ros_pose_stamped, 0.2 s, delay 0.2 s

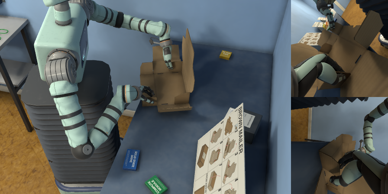R 382 -75 64, 71 4 -70, -6 100 0, 33, tips 13 16 105, 18 62 105, 3 62 105. L 482 181 37, 25 1 -97, -6 100 0, 0, tips 11 -32 103, 16 -41 104, 4 -42 104. Base. Camera 412 -1186 1173, -4 71 -70, 100 1 -4
right_pose: {position: {x: 0.3822, y: -0.0751, z: 0.0643}, orientation: {x: -0.025, y: 0.922, z: 0.012, w: 0.386}}
right_gripper: {position: 0.0332}
right_thumb: {thumb_x: 0.0127, thumb_y: 0.0162, thumb_z: 0.1045}
right_index: {index_x: 0.0178, index_y: 0.0619, index_z: 0.1048}
right_middle: {middle_x: 0.0035, middle_y: 0.0622, middle_z: 0.1049}
left_pose: {position: {x: 0.4823, y: 0.1809, z: 0.0372}, orientation: {x: -0.027, y: 0.992, z: 0.003, w: 0.127}}
left_gripper: {position: 0.0000}
left_thumb: {thumb_x: 0.0113, thumb_y: -0.0318, thumb_z: 0.1034}
left_index: {index_x: 0.0159, index_y: -0.0411, index_z: 0.1040}
left_middle: {middle_x: 0.0037, middle_y: -0.0420, middle_z: 0.1044}
base: {forward: 0.0000, left: 0.0000, turn_left: 0.000}

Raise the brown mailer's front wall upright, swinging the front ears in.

right_pose: {position: {x: 0.3867, y: -0.0749, z: 0.0594}, orientation: {x: -0.025, y: 0.923, z: 0.012, w: 0.384}}
right_gripper: {position: 0.0303}
right_thumb: {thumb_x: 0.0127, thumb_y: 0.0202, thumb_z: 0.1045}
right_index: {index_x: 0.0178, index_y: 0.0609, index_z: 0.1048}
right_middle: {middle_x: 0.0035, middle_y: 0.0602, middle_z: 0.1049}
left_pose: {position: {x: 0.4818, y: 0.1811, z: 0.0336}, orientation: {x: -0.028, y: 0.992, z: 0.003, w: 0.123}}
left_gripper: {position: 0.0003}
left_thumb: {thumb_x: 0.0199, thumb_y: -0.0597, thumb_z: 0.0893}
left_index: {index_x: 0.0160, index_y: -0.0285, index_z: 0.0976}
left_middle: {middle_x: 0.0044, middle_y: -0.0300, middle_z: 0.0977}
base: {forward: -0.0001, left: 0.0000, turn_left: 0.000}
